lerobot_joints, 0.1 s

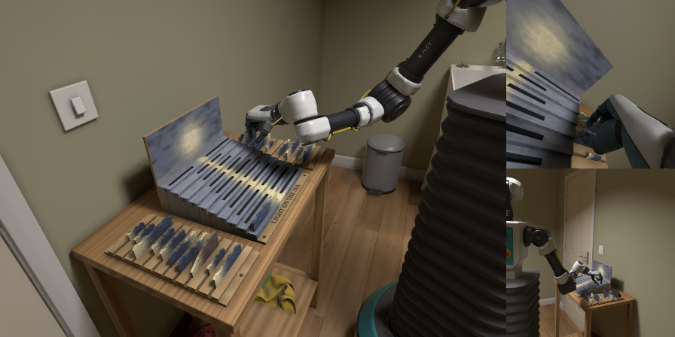R joints 4 27 90 -34 -85 74, 394 -546 946, -3 -42 -91, 24 -88 40, 3, tips 14 34 124, 15 60 126, 7 43 74, -10 40 66, -22 39 60. Torso joints 437. Base. Camera 856 182 1354, -45 -73 -52, -83 55 -6
{"j1.pos": 3.7, "j2.pos": 26.5, "j3.pos": 90.5, "j4.pos": -34.2, "j5.pos": -85.2, "j6.pos": 74.3, "grip.pos": 4, "thumb_x.pos": 14.5, "thumb_y.pos": 33.5, "thumb_z.pos": 124.4, "index_x.pos": 15.5, "index_y.pos": 60.4, "index_z.pos": 125.6, "middle_x.pos": 6.5, "middle_y.pos": 43.4, "middle_z.pos": 74.1, "ring_x.pos": -10.2, "ring_y.pos": 40.3, "ring_z.pos": 66.0, "little_x.pos": -21.5, "little_y.pos": 39.0, "little_z.pos": 59.6, "t1.pos": 437.2, "forward.pos": 0.0, "left.pos": 0.0, "turn_left.pos": 0.0}

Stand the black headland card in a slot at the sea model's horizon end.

{"j1.pos": -5.9, "j2.pos": 37.9, "j3.pos": 93.0, "j4.pos": -26.9, "j5.pos": -81.3, "j6.pos": 80.9, "grip.pos": 4, "thumb_x.pos": 13.8, "thumb_y.pos": 34.1, "thumb_z.pos": 124.6, "index_x.pos": 15.1, "index_y.pos": 60.2, "index_z.pos": 125.5, "middle_x.pos": 5.7, "middle_y.pos": 43.5, "middle_z.pos": 74.0, "ring_x.pos": -10.3, "ring_y.pos": 40.3, "ring_z.pos": 65.4, "little_x.pos": -20.8, "little_y.pos": 39.1, "little_z.pos": 59.1, "t1.pos": 437.2, "forward.pos": 0.0, "left.pos": 0.0, "turn_left.pos": 0.0}
